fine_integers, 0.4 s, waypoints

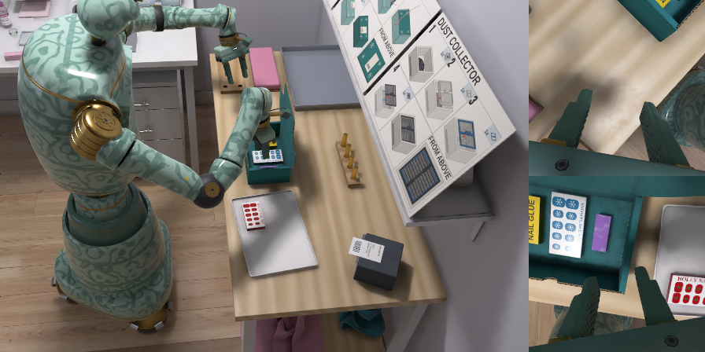R 528 -87 142, 13 5 -99, 37 -93 0, 37. L 488 261 153, 19 -33 -92, -86 -50 0, 50. Base. Camera 323 -1259 1348, 12 66 -74, 99 -13 4
52758,-8734,14208,-30525,-5860,-2103,3693,48840,26118,15305,25175,-14488,4967,4998,0,0,0

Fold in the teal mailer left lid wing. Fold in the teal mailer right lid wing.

53542,-12120,17481,-28298,-12144,-1797,3993,49266,25781,15577,25122,-14767,4851,4998,-8,-2,0
